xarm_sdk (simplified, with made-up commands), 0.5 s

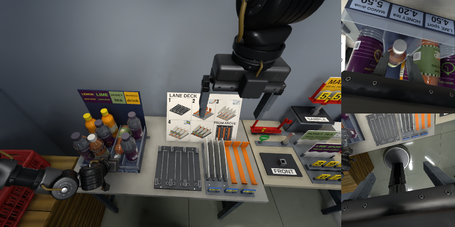R 370 -113 537, 0 0 -100, 0 -100 0, 110. L 483 301 69, 72 0 -69, 0 100 0, 38. Camera 130 4 783, 68 3 -73, 5 -100 0
right.set_servo_cartesian([369.5, -113.4, 537.0, -180.0, 0.0, -0.1])
right.set_gripper_position(850)
left.set_servo_cartesian([482.7, 300.6, 69.4, 179.9, 46.1, 179.7])
left.set_gripper_position(293)

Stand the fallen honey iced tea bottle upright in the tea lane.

right.set_servo_cartesian([369.8, -113.4, 536.9, -180.0, 0.1, -0.1])
left.set_servo_cartesian([498.5, 300.3, 36.1, 179.9, 46.1, 179.7])
